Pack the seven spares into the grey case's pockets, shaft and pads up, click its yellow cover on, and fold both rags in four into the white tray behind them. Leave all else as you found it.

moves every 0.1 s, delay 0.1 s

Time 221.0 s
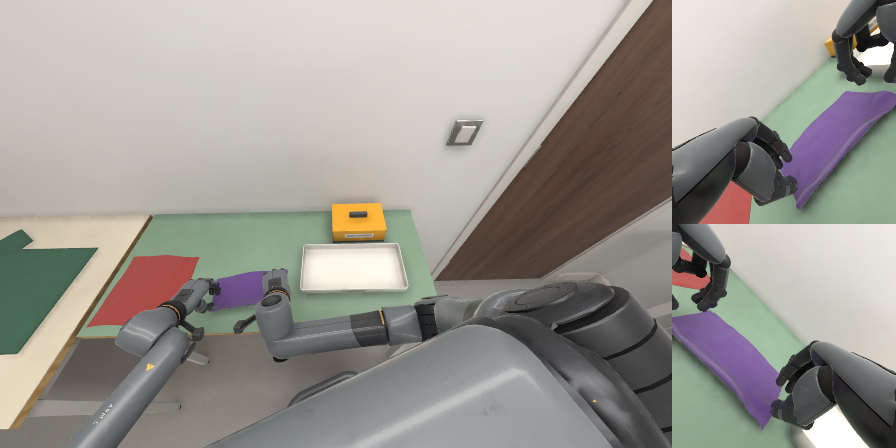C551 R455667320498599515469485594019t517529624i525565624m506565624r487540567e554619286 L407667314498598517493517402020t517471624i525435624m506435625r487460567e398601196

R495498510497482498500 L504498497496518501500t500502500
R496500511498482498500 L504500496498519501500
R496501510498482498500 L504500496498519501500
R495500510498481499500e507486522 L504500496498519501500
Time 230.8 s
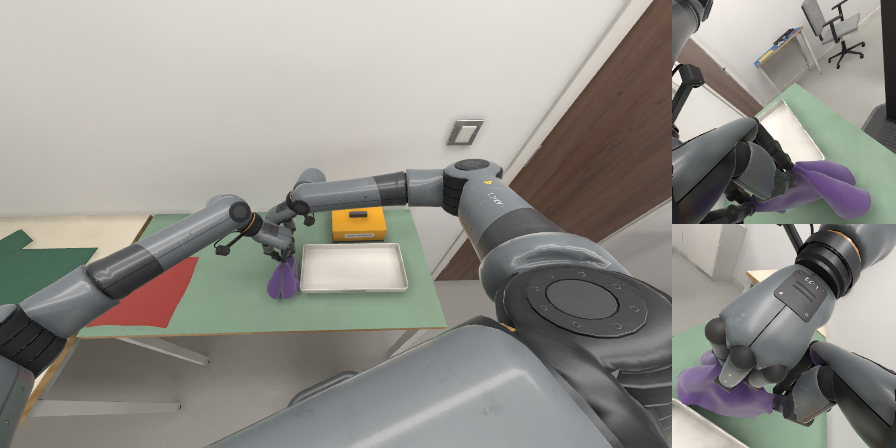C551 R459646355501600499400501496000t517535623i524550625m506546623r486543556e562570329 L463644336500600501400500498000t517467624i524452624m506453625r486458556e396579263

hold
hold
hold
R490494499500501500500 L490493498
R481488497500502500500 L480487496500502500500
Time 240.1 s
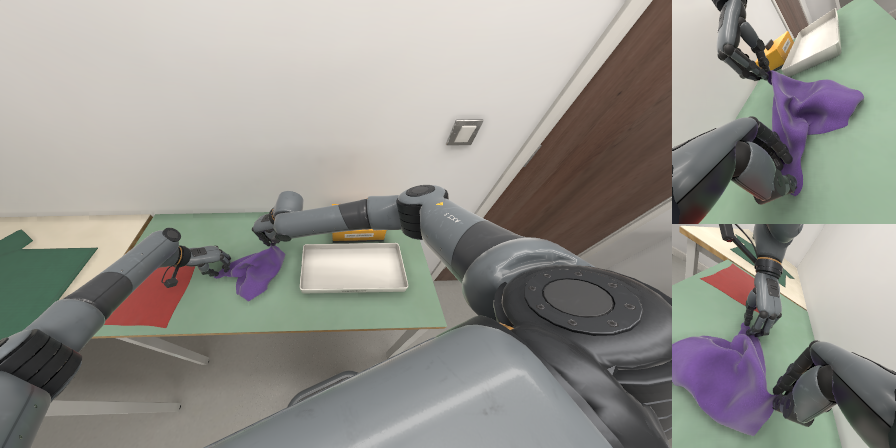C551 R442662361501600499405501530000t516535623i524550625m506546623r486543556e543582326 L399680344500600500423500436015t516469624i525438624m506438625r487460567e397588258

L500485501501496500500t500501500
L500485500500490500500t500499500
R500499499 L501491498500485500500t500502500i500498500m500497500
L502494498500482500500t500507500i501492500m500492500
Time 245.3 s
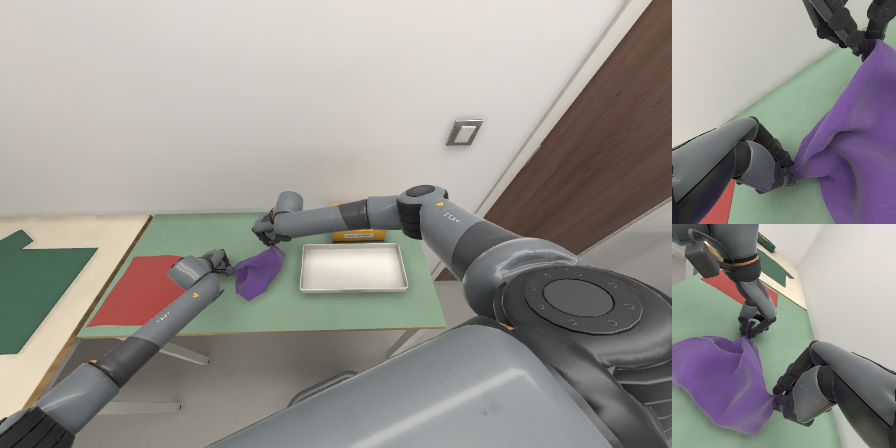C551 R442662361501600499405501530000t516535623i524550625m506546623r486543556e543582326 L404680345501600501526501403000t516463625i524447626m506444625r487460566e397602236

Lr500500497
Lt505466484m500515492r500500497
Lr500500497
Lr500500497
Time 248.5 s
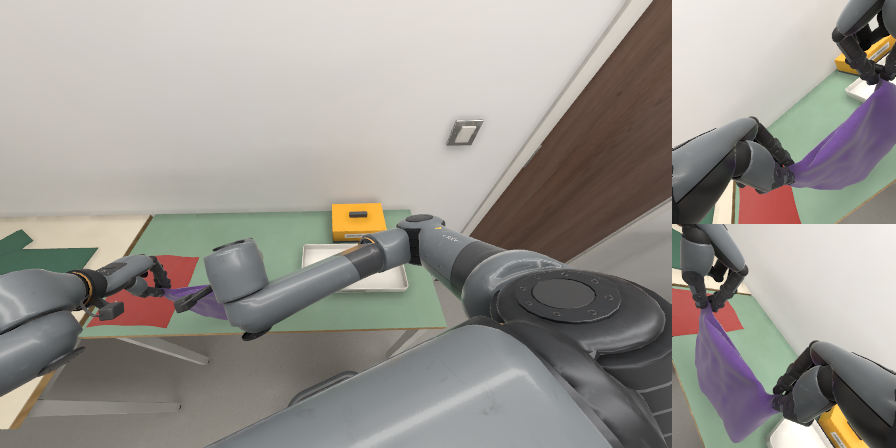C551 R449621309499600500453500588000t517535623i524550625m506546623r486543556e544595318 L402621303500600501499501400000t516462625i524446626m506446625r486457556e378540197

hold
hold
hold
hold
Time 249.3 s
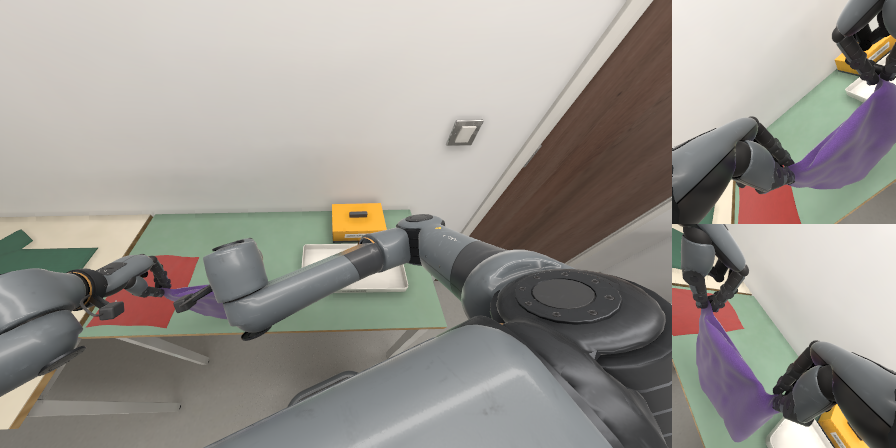C551 R449621309500600500453500588000t517535623i524550625m506546623r486543556e544595318 L402621303500600500499500400000t516462625i524446626m506446625r486457556e378540197

hold
hold
hold
hold
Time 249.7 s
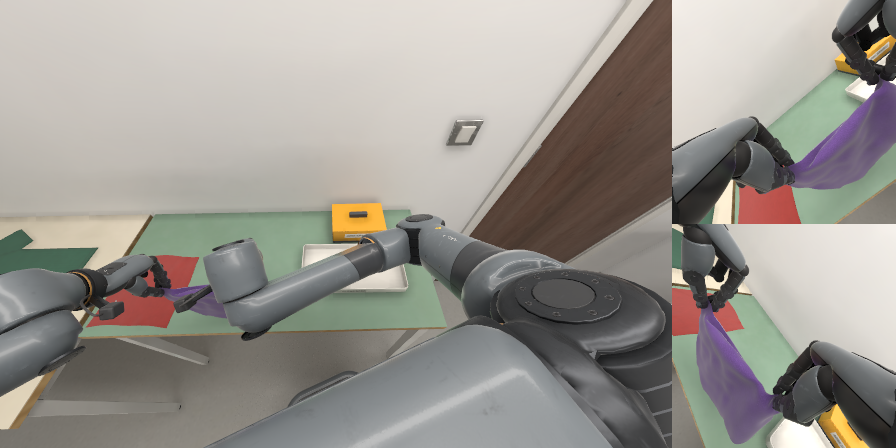C551 R449621309500600500453500588000t517535623i524550625m506546623r486543556e544595318 L402621303500600500499500400000t516462625i524446626m506446625r486457556e378540198

hold
hold
hold
hold
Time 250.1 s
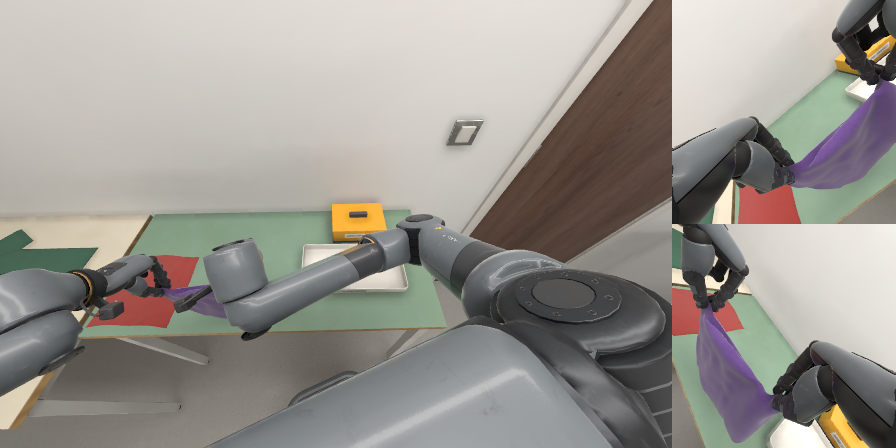C551 R449621309500600500453500588000t517535623i524550625m506546623r486543556e544595318 L402621303500600500499500400000t516462625i524446626m506446625r486457556e378540198

hold
hold
R499509507 L500507509500501499500
R498519516499499499500e507498502 L499516518
R497527525e509497503 L499523528
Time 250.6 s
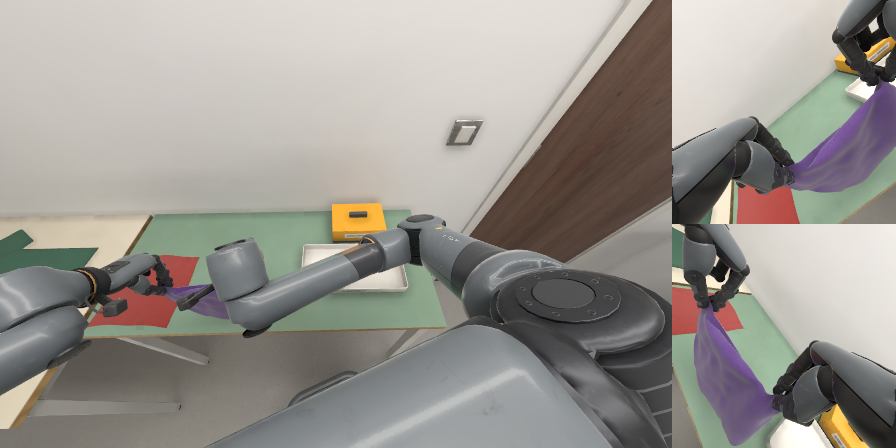C551 R448624312500600500453500588000t517535623i524550625m506546623r486543556e545595318 L402623306501600501498501400000t516462625i524446626m506446625r486457556e377543199

R496530532 L499528535500501500500
R496530535 L498528538
R497527537 L497526539
R497526538 L496526538
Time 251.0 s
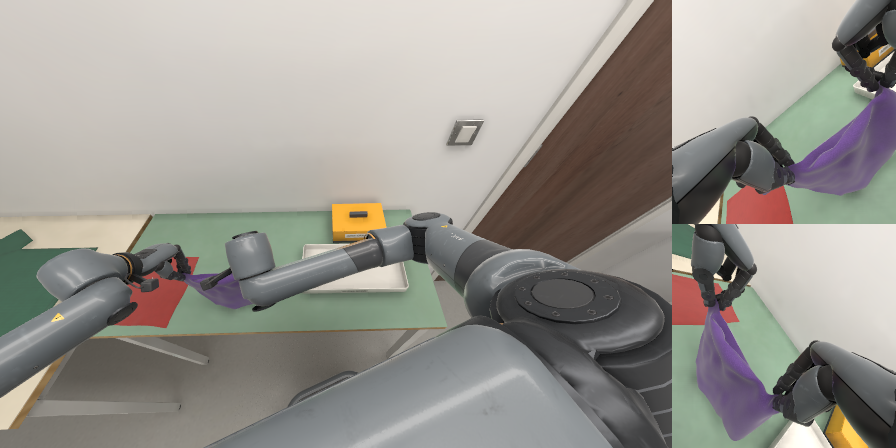C551 R447636325501600499452502588000t517535623i524550625m506546623r486543556e548594318 L401635320501600500497500400000t516462625i524446626m506446625r486457556e376565208

R496527538499500500500e499497502 L496526537500500500500
R495528536497500500500e495497502 L495528536498500500500
R494528534496500500500e492499501 L494529535496500500500
R495529532495500500500e490500500 L494529532495499500500
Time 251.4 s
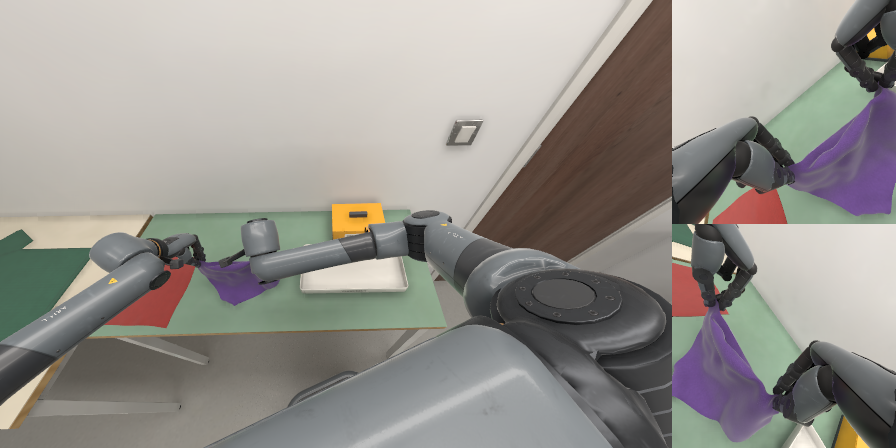C551 R445648341502600496452505588000t517535623i524550625m506546623r486543556e547593319 L399647336502600497497497400000t516462625i524446626m506446625r486457556e380579225

R496529531494500500500 L495528531494499500500
R496527528493500500500 L496528529494500499500
R497525526494500500500 L497528526495500499500
R497521523495500500500 L497526522495500500500
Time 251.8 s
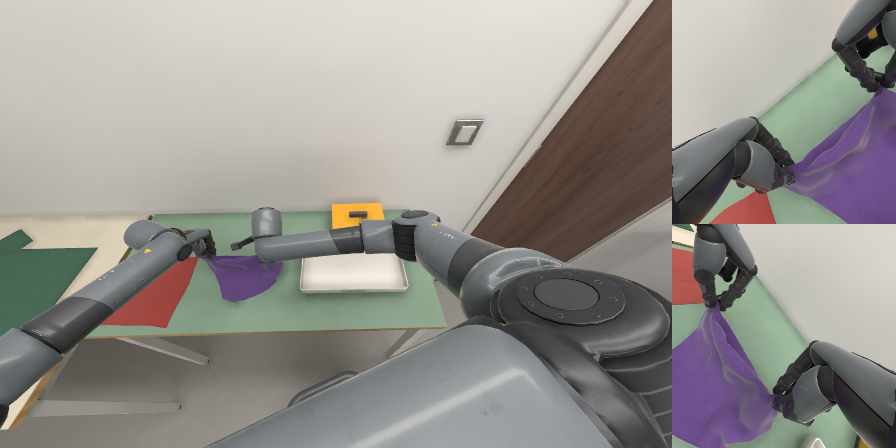C551 R443660353503599486452514587000t517535623i524550625m506546623r486543556e541593319 L397660349504599487497488401000t516462625i524446626m506446625r486457556e387585242

R497518519495500500500 L498525519495500500500
R496514515495500500500 L498524516495500500500
R497511513495500500500 L499522514496500500500
R498510511496500500500 L499518512497500500500
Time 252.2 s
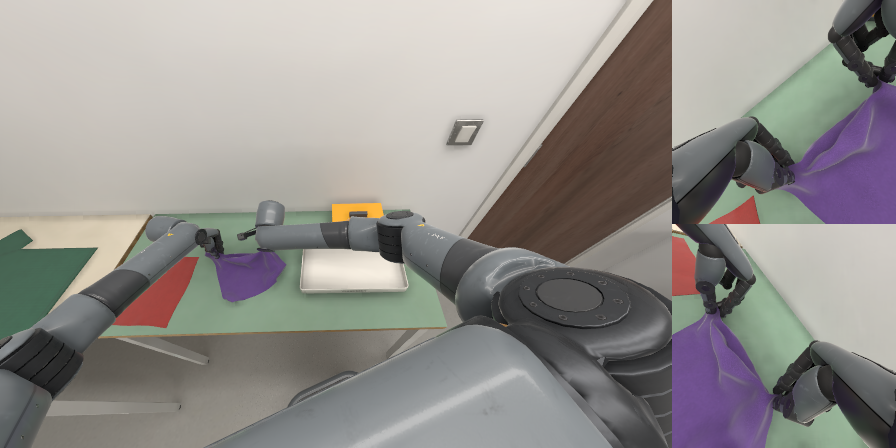C551 R441667361504598479452520585000t517535623i524550625m506546623r486543556e534592318 L397670356504598480497480402000t516462625i524446626m506446625r486457556e397588258

R499508509498501499500 L500515509497500500500
R499504505499501500500 L500508504
L500502501
R500500499500500500500
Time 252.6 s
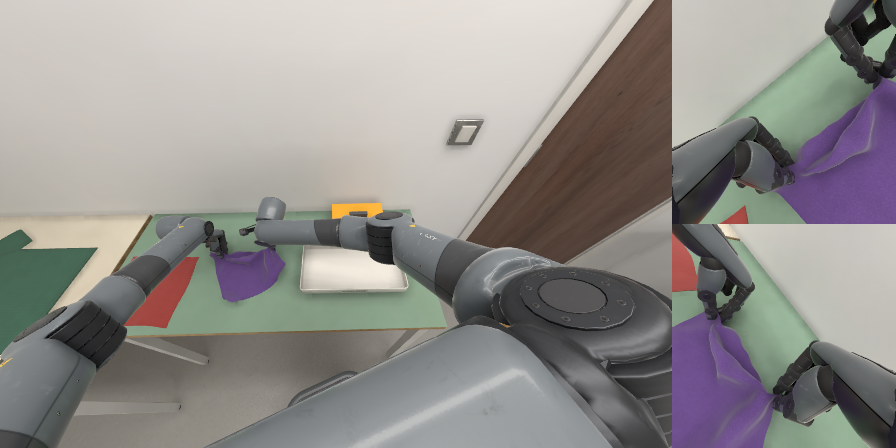C551 R440671364504597474453524585000t517535623i524550625m506546623r486543556e528591316 L397677360505597476496476403000t516462625i524446626m506446625r486457556e407588267

Rt504529488
hold
hold
Rm500488493
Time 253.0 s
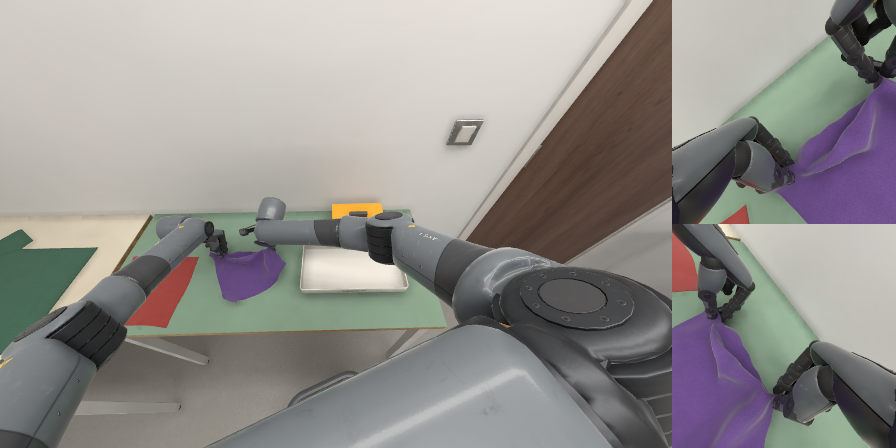C551 R440671364504597474453524585000t517535623i524550625m506546623r486543556e528591316 L397677360505597476497476403000t516462625i524446626m506446625r486457556e407588268

hold
R501496498501500500500 L500495499501500500500
R502488495503501500500t504529487 L500485496503500501500e478495483
R503480491505501500500 L500473491505501501500
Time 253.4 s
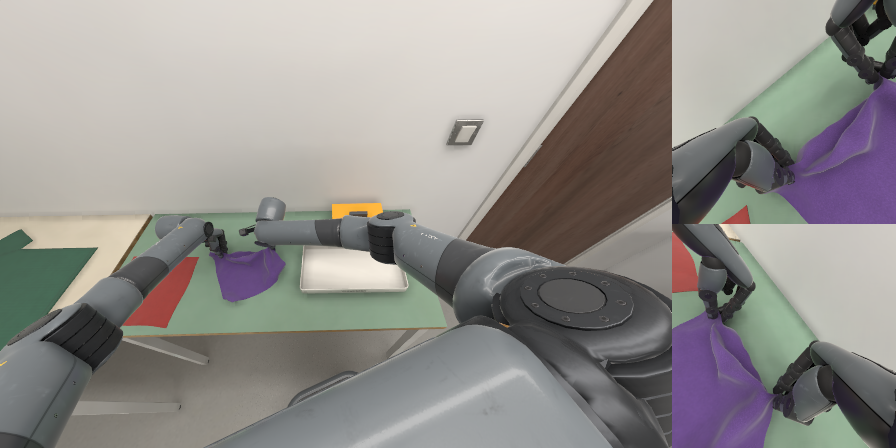C551 R441670364504597476453523585000t517535623i524550625m506546624r486543556e529591316 L397675360504597477497477403000t516462624i524446626m506446625r486457556e406588266

R503473485507501501500 L501462486507502501500
R503468480508502501500e525498508 L501456482508501501500
R503466475508502501500 L500455477508501500500
R501466470506501501500 L499459471506501500500
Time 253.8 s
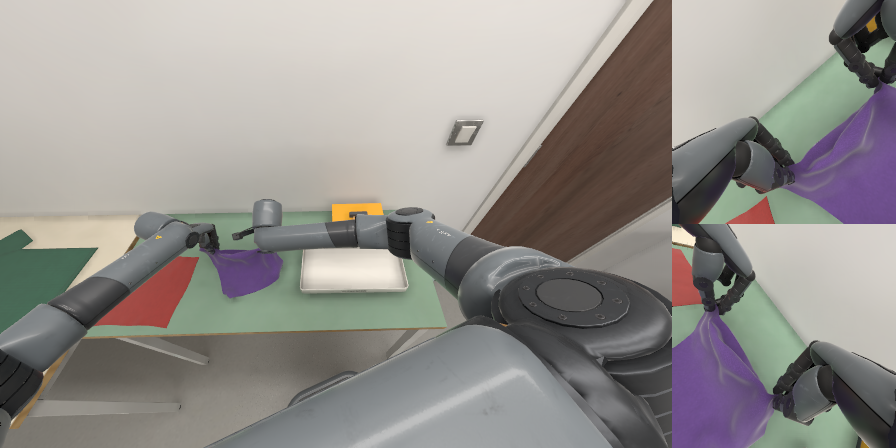C551 R442658357502599486455513588000t517535623i524550625m506546624r486543556e538591319 L397658354501599488495488401000t516462624i524446626m506446625r486457556e391584252

R499467464504500500500 L497464465504501500500
R498469461504500500500 L496468460503500500500
R498470459504500500500 L496471457503499500500
R498471458503500500500e498499500 L496472457503500500500
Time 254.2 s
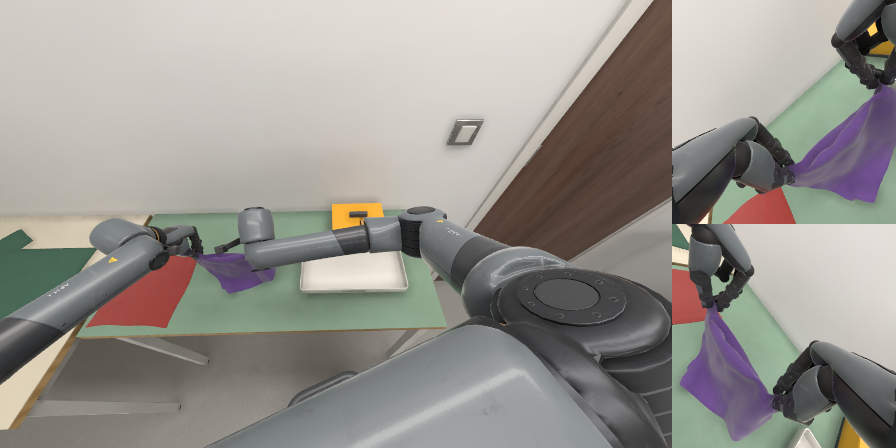C551 R442644342500600494455506589000t517535623i524550625m506546624r486543556e544591320 L396643338500600495495495400000t516462624i524446626m506446624r486457556e380577231

R497472457502500500500e494498500 L496473456502500500500
R498475456502500500500e491501498 L497476455502499499500
R500479455502501499500e489504496 L498480454502499499500
R501484453e488506494 L500485452501500500500
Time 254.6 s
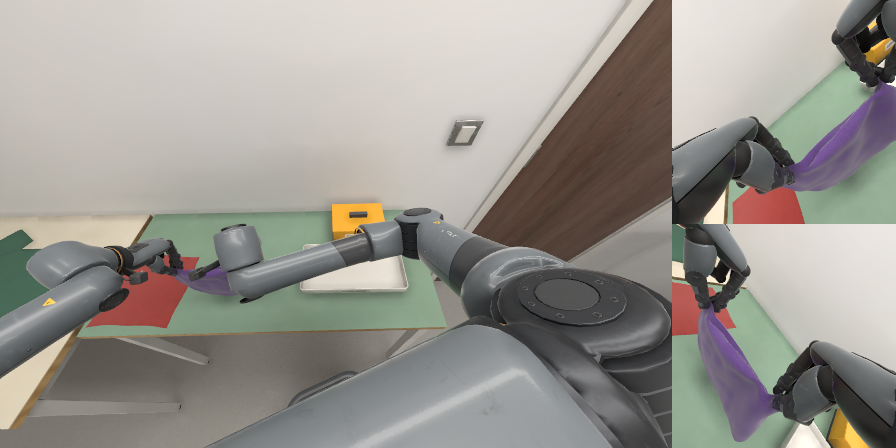C551 R441632324500600498456501590000t517535623i524550625m506546624r486543556e543592320 L395632319500600500496500400000t516462624i524446626m506446624r486457556e375564211

R502490451501500500500e487508492 L501490451
R503494453e487509491 L502494454500500500500
R504497459e487508491 L502497460
R503499467 L503499467
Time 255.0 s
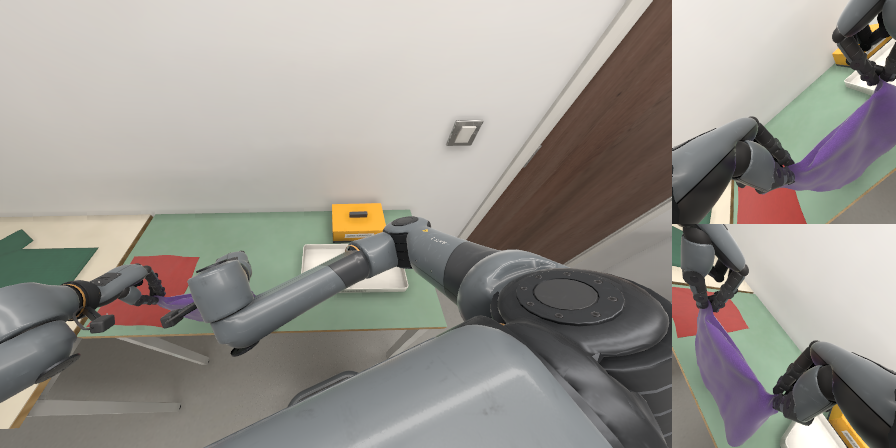C551 R443628304499600500456500590000t517535623i524550625m506546624r486543556e538595317 L395628299500600501496501400000t516462624i524446626m506446624r486457556e378541197

R502500476 L502499476
R501500486 L501500484
R500500494
L500500497
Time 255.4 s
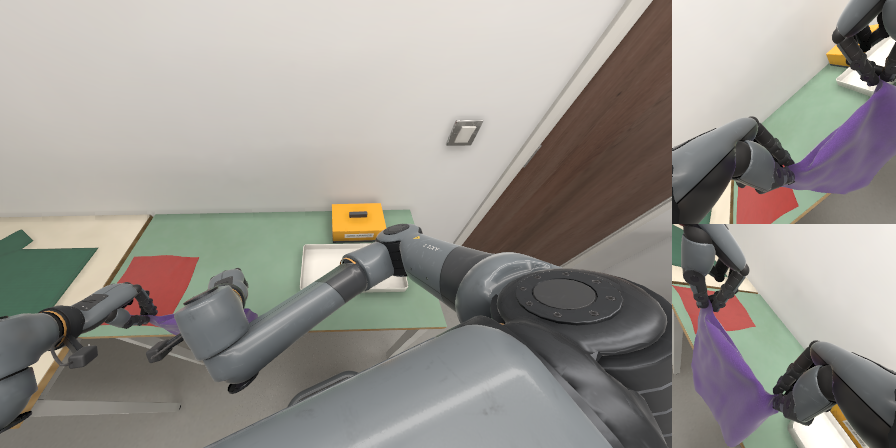C551 R444628294500600500456500590000t517535623i524550625m506546624r486543556e534598313 L396628289500600501496501400000t516462624i524446626m506446624r486457556e383525196

hold
R500500500
hold
hold
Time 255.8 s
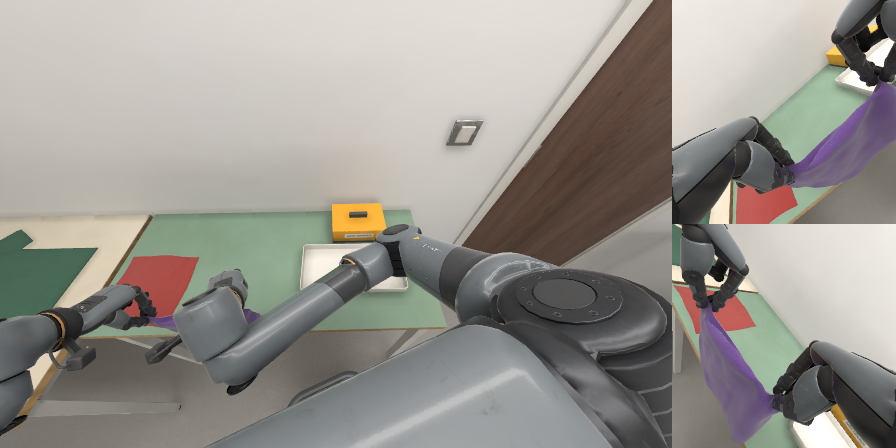C551 R444628294500600499456500590000t517535623i524550625m506546624r486543556e534598313 L397628289500600500496500400000t516462624i524446626m506446624r486457556e383524196

hold
hold
hold
hold
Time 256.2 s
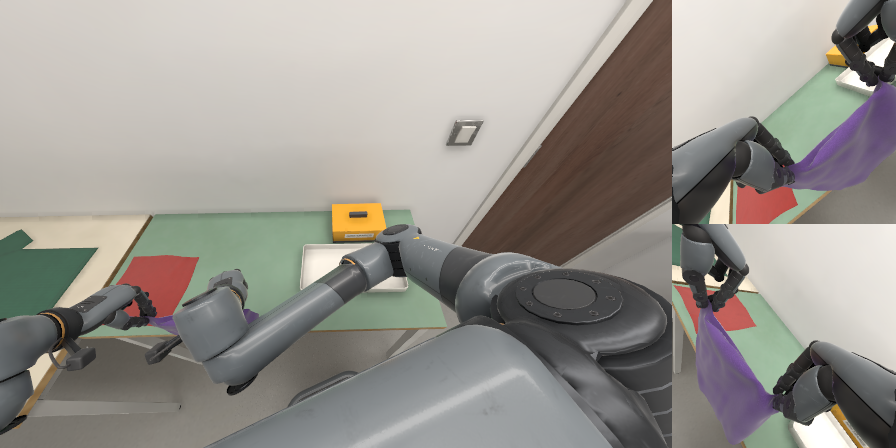C551 R444628294500600499456500590000t517535623i524550625m506546624r486543556e534598313 L396628289500600500496500400000t516462624i524446626m506446624r486457556e383524196

L500500500
hold
hold
hold
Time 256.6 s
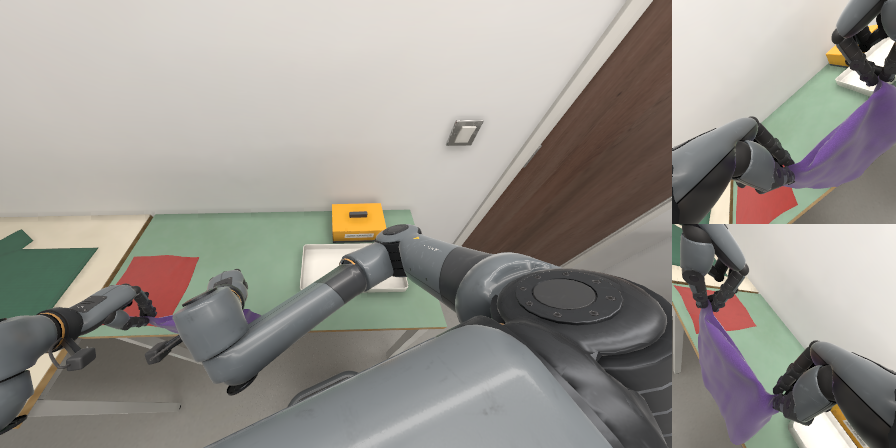C551 R444628294500600499456500590000t517535623i524550625m506546624r486543556e534598313 L396628289500600500496500400000t516462624i524446626m506446624r486457556e383524196

hold
hold
hold
hold
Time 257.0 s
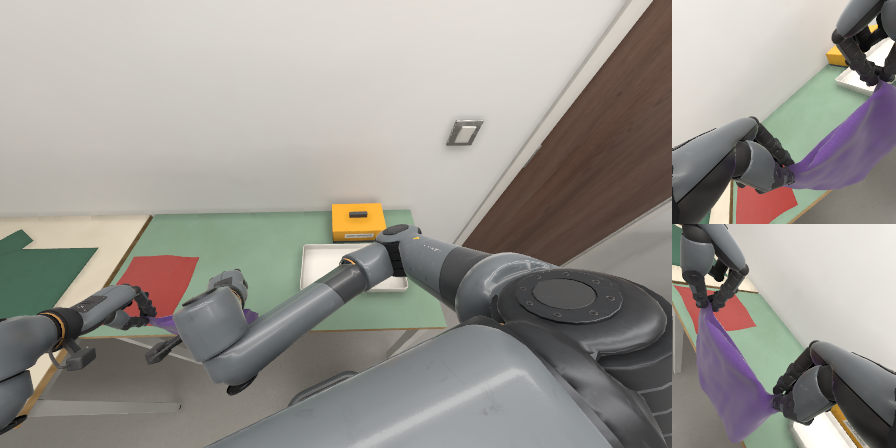C551 R444628294500600499456500590000t517535623i524550625m506546624r486543556e534598313 L396628289500600500496500400000t516462624i524446626m506446624r486457556e383524196

hold
hold
hold
hold
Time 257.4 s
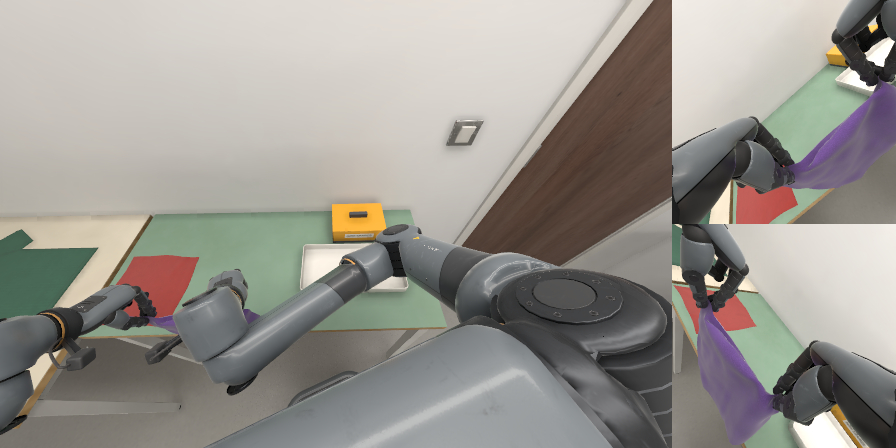C551 R444628294500600499456500590000t517535623i524550625m506546624r486543556e534598313 L396628289500600500496500400000t516462624i524446626m506446624r486457556e383524196

hold
hold
hold
R500512501 L500512501
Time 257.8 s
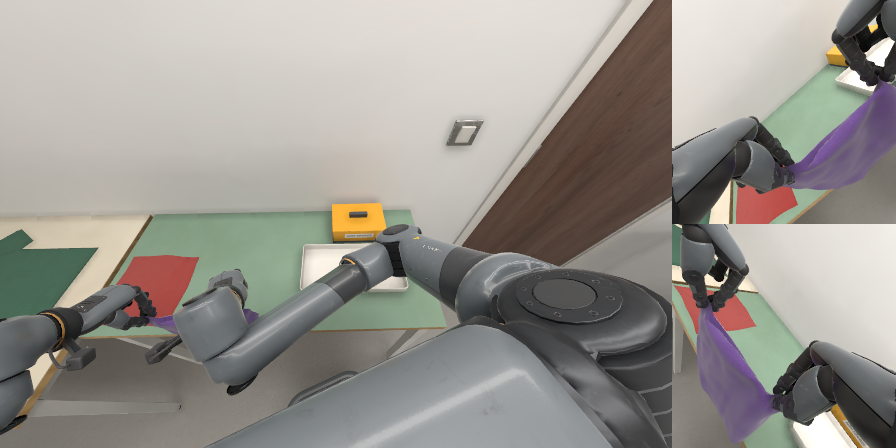C551 R444628294500600499456500590000t517535623i524550625m506546624r486543556e534598313 L396628289500600500496500400000t516462624i524446626m506446624r486457556e383524196

R500525502 L499525503
R499537505e508504498 L498536506
R499544509e509504499 L498543510
R499545517e510504499 L498545518
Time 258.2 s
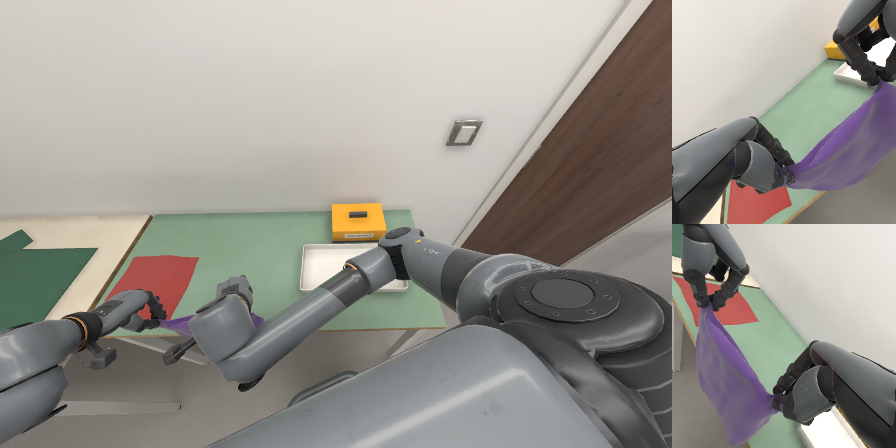C551 R443640296500600500456500590000t517535623i524550625m506546624r486543556e536599313 L396640291500600500496500400000t516462624i524446626m506446624r486457556e379538195

R498542525499499500500e509502500 L498541526
R498537531e507499502 L499537532499500500500
R498532534498500500500 L499534535498500500500
R497525535496500500500 L499530536496501500500e501533537
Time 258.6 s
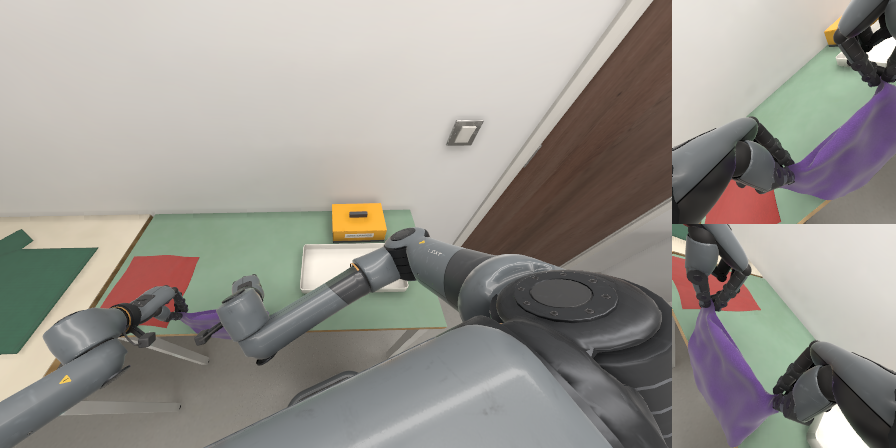C551 R442657306501600498455502589000t517535623i524550625m506546624r486543556e539600313 L395658303501600499496499400000t516462624i524446626m506446624r486457556e377563200

R497520535494500500500 L498527536495500500500e502525541
R497515534493500500500 L498523536494500500500
R497512533493500499500 L499521534494500500500
R497510532494500499500 L499516533495500500500
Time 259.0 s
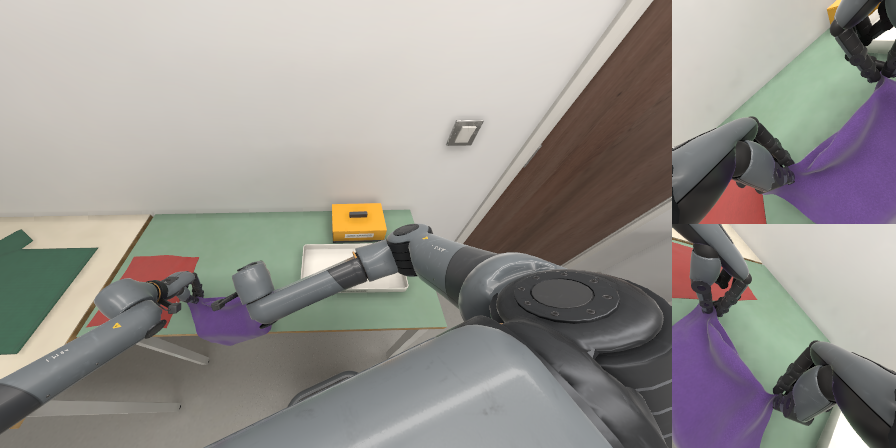C551 R441666321502599489456511589000t517535623i524550625m506546624r486543556e540598314 L394670318502600490495491401000t516462624i524446626m506446624r486457556e378576218

R496508532495500500500 L498512532495500499500
R497505530496500500500 L498508530496500499500
R497504528497500500500e493492506 L498505529497500500500
R497504527497500500500e492492505 L498504528497500500500
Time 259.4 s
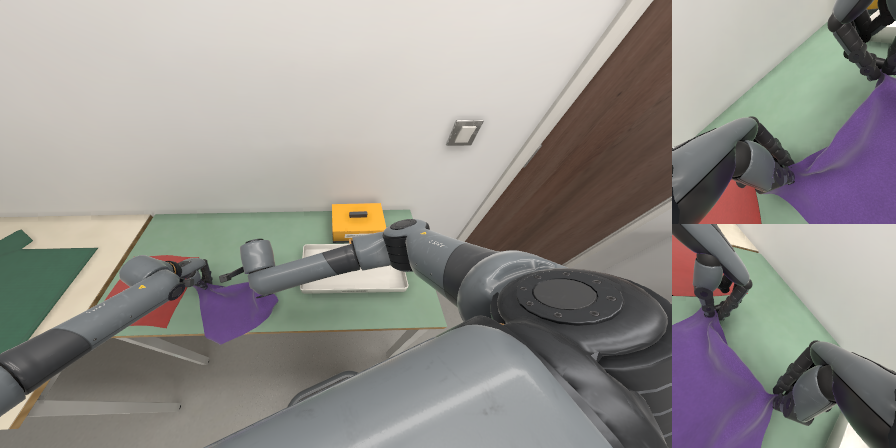C551 R439669333503598482456517588000t517535623i524550625m506546624r486543556e538596315 L394675330503599484494484401000t516462624i524446626m506446624r486457556e382581234

R498503527497500500500e491493503 L498503528498500500500
R498502528498500500500e490493502 L499502529498500500500
R497502531498500500500 L498502530498500500500
R497501532498500500500 L497501533498500501500
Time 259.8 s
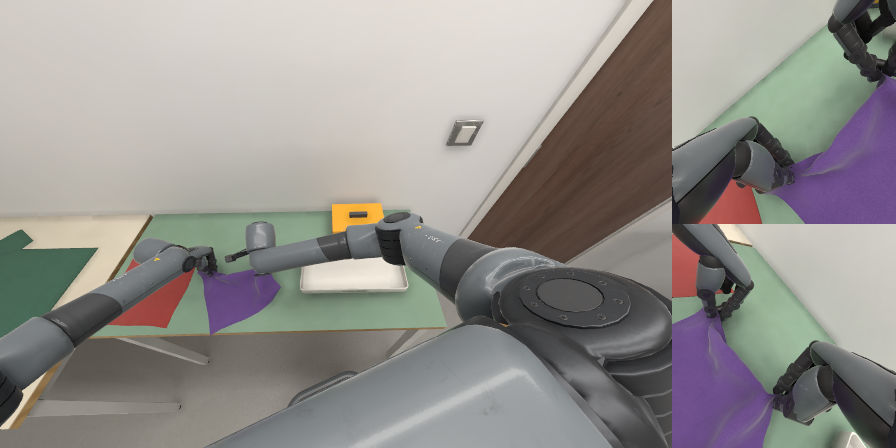C551 R438671346503597477455522587000t517535623i524550625m506546624r486543556e534593317 L393676344504598479494479402000t516462624i524446626m506446624r486457556e389583248

R497500533498500500500 L497500534498500501500
R498500527 L498499528
R499499520 L499499520499500500500
R499499509500500500500 L499500509
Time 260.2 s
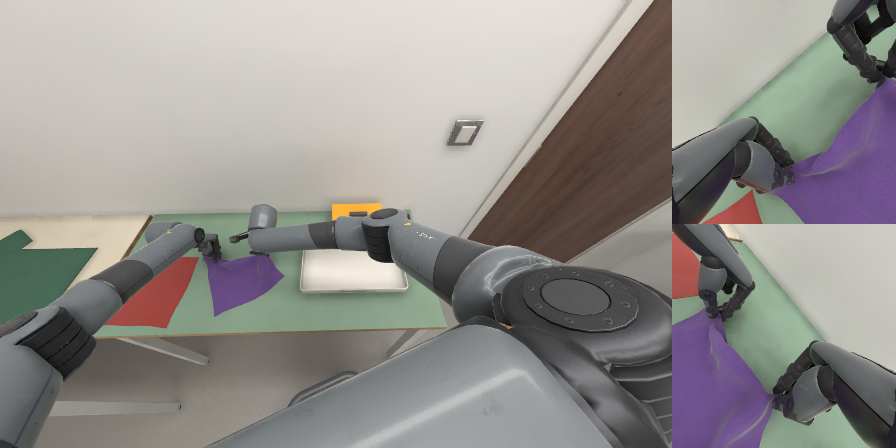C551 R436671359504597475455524586000t517535623i524550625m506546624r486543556e526590316 L392677356504597476494477403000t516462624i524446626m506446624r486457556e401585264

R499499503 L500499503
hold
hold
hold
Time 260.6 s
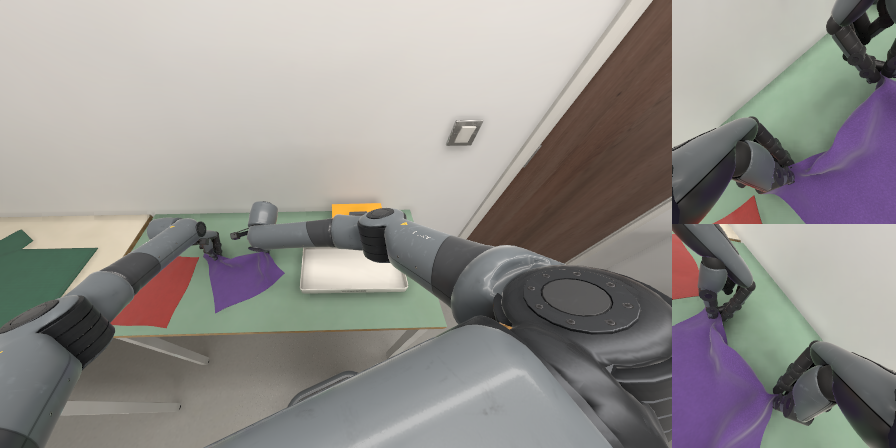C551 R436671361504597474455524586000t517535623i524550625m506546624r486543556e524589317 L392677358504597476494476403000t516462624i524446626m506446624r486457556e405585268

L499500500
L498500501t504472487i499516493m500510494r500500501
L498499501t502489495i500503498m500500498r500501505
L498498501t501505499i501495498m500491500r500502508
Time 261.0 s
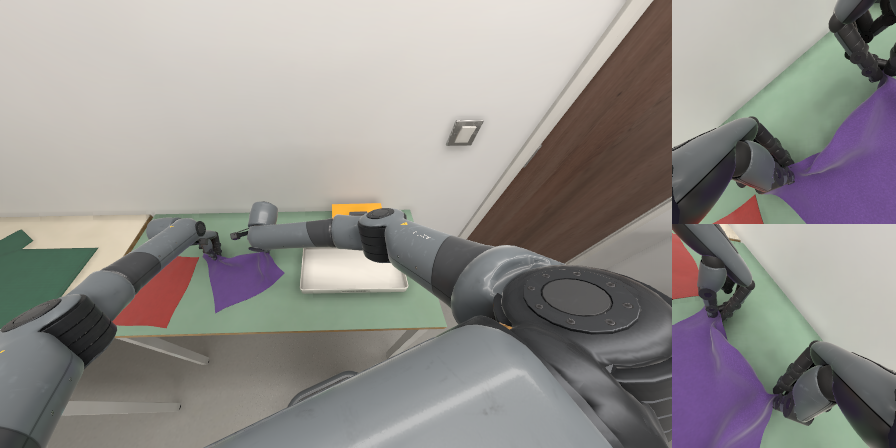C551 R436671361504597475455524586000t517535623i524550625m506546624r486543556e524589316 L391677358504597476494476403000t516461624i524445626m506446624r486457557e405585269

L498497501t501510500i501489500m500490501r500500506
L499495501t500512500i501489499m500490501r500501505
L499487500t500507500i501494500m500496500r500501503
L499479497501497501500t500502500
